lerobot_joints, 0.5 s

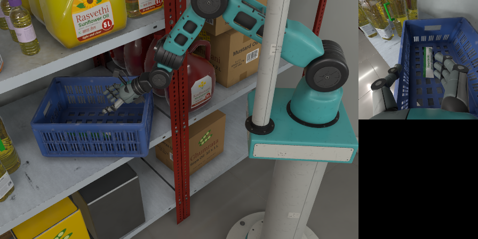R joints -86 54 103 -7 -35 81, 40 680 220, -3 85 -52, 100 5 2, 63, tips 0 -40 122, 19 38 123, 0 38 123, -19 39 123. Camera -923 314 996, 75 9 -65, 10 -99 -3
{"j1.pos": -85.7, "j2.pos": 54.3, "j3.pos": 102.8, "j4.pos": -6.7, "j5.pos": -35.1, "j6.pos": 81.1, "grip.pos": 59, "thumb_x.pos": 0.0, "thumb_y.pos": -39.9, "thumb_z.pos": 121.8, "index_x.pos": 19.3, "index_y.pos": 37.9, "index_z.pos": 123.1, "middle_x.pos": 0.0, "middle_y.pos": 37.8, "middle_z.pos": 123.2, "ring_x.pos": -19.3, "ring_y.pos": 38.6, "ring_z.pos": 123.1}

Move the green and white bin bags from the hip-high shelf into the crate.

{"j1.pos": -85.6, "j2.pos": 53.9, "j3.pos": 103.3, "j4.pos": -7.3, "j5.pos": -35.2, "j6.pos": 80.4, "grip.pos": 60, "thumb_x.pos": 0.0, "thumb_y.pos": -39.5, "thumb_z.pos": 121.8, "index_x.pos": 19.3, "index_y.pos": 38.3, "index_z.pos": 123.1, "middle_x.pos": 0.0, "middle_y.pos": 38.9, "middle_z.pos": 123.2, "ring_x.pos": -19.3, "ring_y.pos": 38.7, "ring_z.pos": 123.1}
